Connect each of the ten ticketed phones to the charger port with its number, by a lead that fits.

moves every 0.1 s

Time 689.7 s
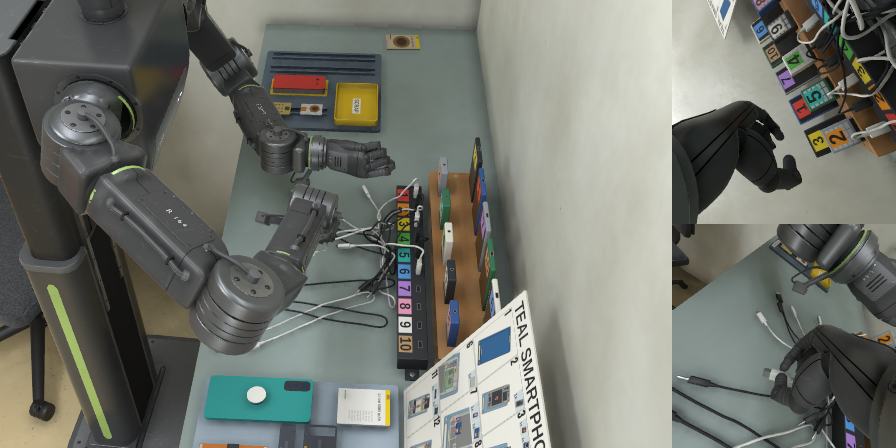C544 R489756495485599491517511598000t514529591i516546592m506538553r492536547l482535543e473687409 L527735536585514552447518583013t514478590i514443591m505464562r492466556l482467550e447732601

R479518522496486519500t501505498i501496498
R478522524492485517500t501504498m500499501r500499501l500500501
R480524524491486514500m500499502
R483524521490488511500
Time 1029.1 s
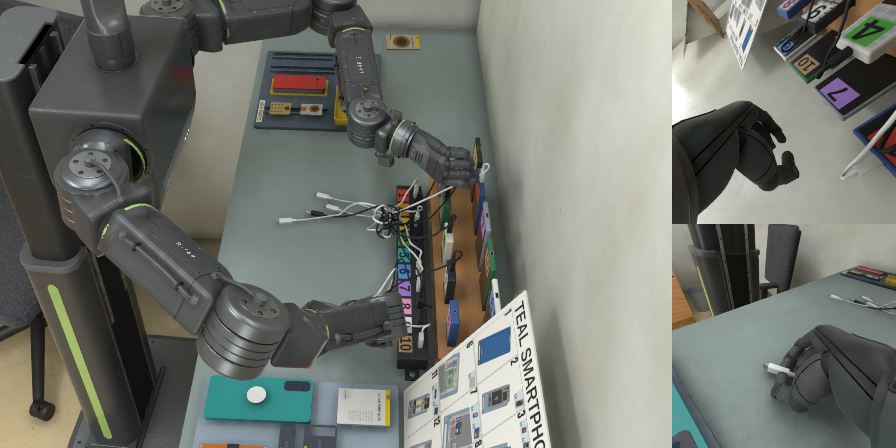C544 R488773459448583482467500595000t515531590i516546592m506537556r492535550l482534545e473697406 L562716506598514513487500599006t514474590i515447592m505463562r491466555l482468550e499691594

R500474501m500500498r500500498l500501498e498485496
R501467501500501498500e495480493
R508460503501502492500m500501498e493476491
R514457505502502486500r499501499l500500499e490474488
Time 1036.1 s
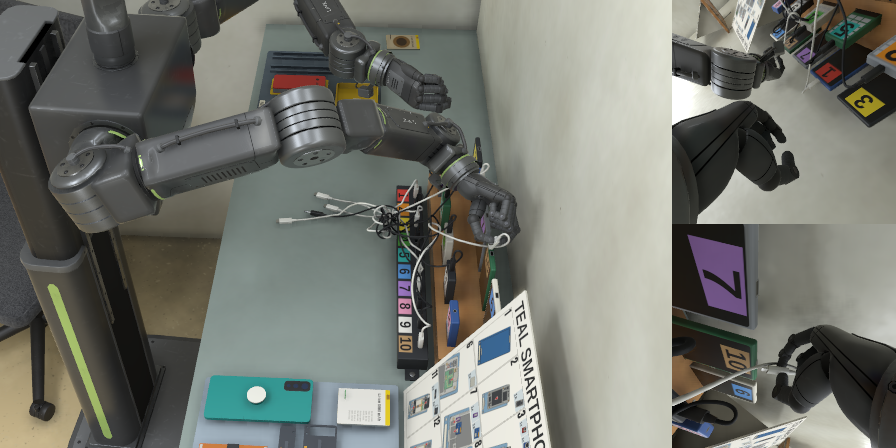C544 R566727472500550414599491494000t513531591i520545592m506538552r491537547l481535543e492667470 L553709546598514513487501599006t514474590i515447592m505463562r491466555l482468550e472686627

R498499498
L499499499
hold
hold
R499499499t502507497i497494497
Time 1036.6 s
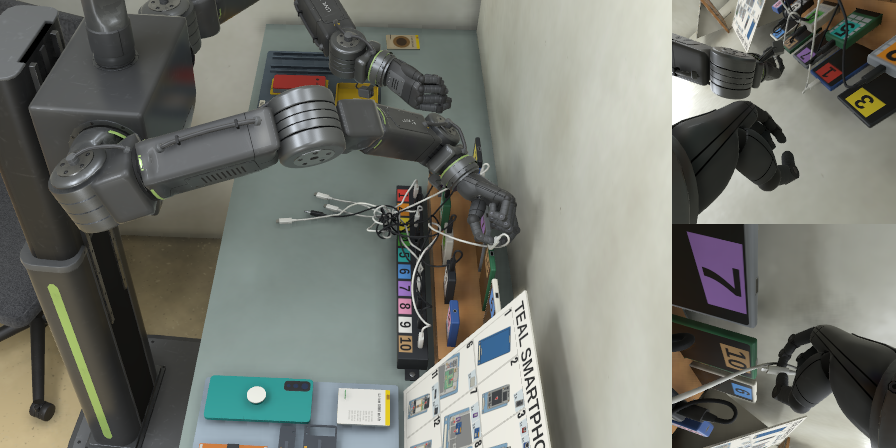C544 R566727472500550414599491494000t513531591i520545592m506538552r491537547l481535543e492667470 L554709546598514513487501599006t514474590i515447592m505463562r491466555l482468550e472686627

R500499499t502505497i497495497
Rt502505498i498495498m500500501
Rt502504498i501496498m500500502r500499501l501500501
Ri501496498r500499502
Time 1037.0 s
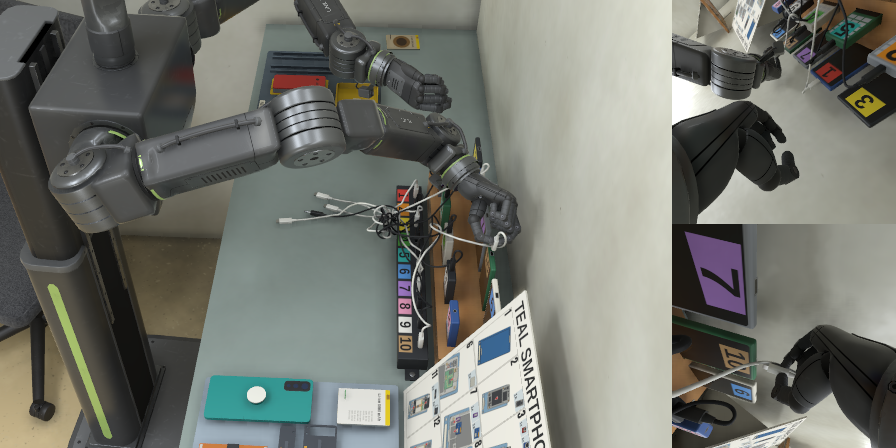C544 R567727472500550414599491494000t514530591i516545592m506538553r491536547l482535543e492667470 L554708546598514513487501599006t514474590i515447592m505463562r491466555l482468550e472686627

Rt501504498m500499502l501499502
Ri500496498m500499502r500499502
hold
Rm500500502l500500501
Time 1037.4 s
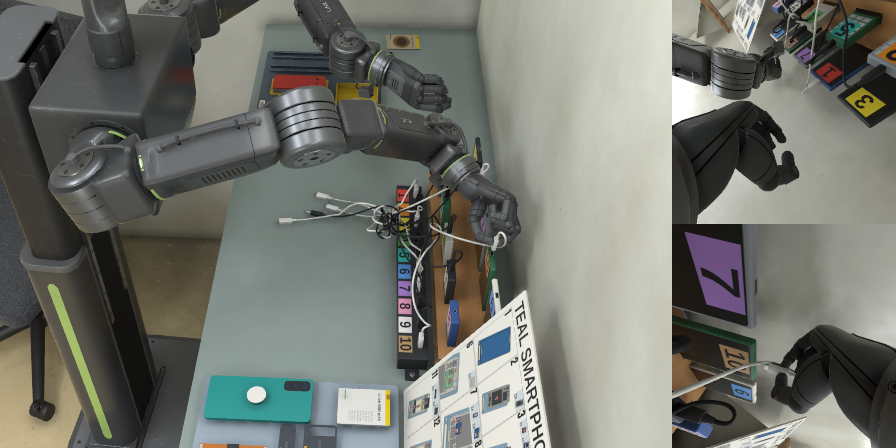C544 R567727472500550414599491494000t514530591i516545592m506537555r491535549l482534545e492667470 L554708546598514513487501599006t514474590i515447592m505463562r491466555l482468550e472686627

Rr500500501l500500501
R499500499
R499502499
R499504499
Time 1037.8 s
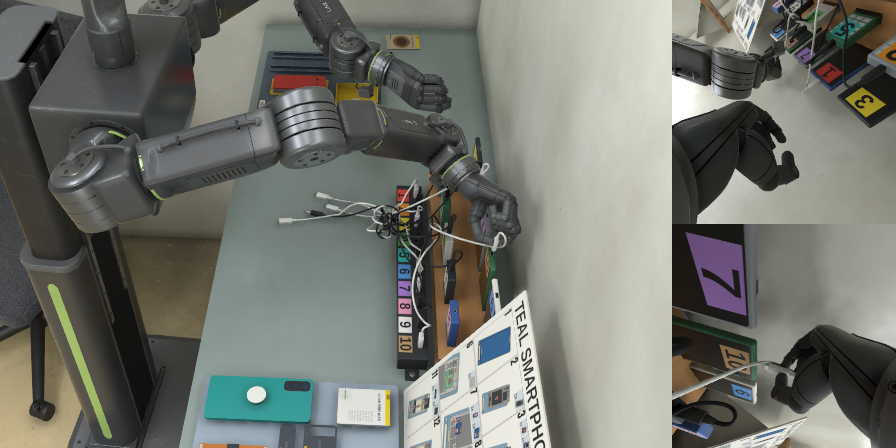C544 R567728472500550414599491494000t514530591i516545592m506537556r491535550l482534545e492668470 L554708546598514513487501599006t514474590i515447592m505463562r491466555l482468550e472686627

R499504499
R498504499
R498503499
R498503499
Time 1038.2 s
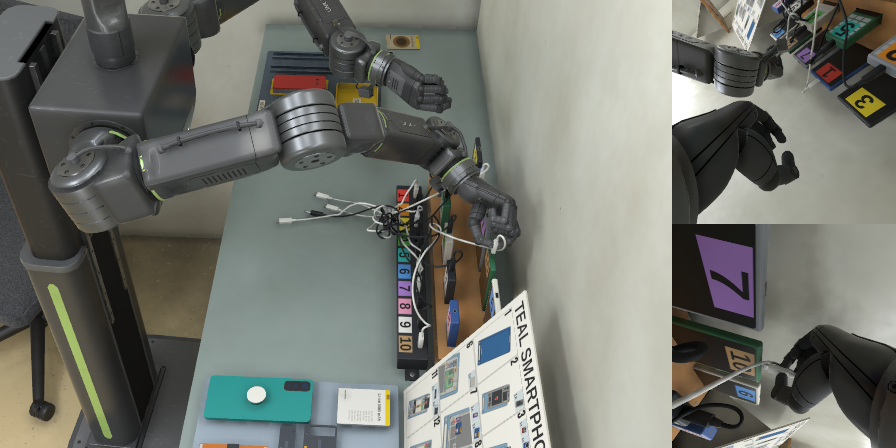C544 R567729472500550414599491494000t514530591i516545592m506537556r491535550l482534546e492669470 L554708546598514513487501599006t514474590i515447592m505463562r491466555l482468550e472686627

hold
R498502500
hold
R498502500
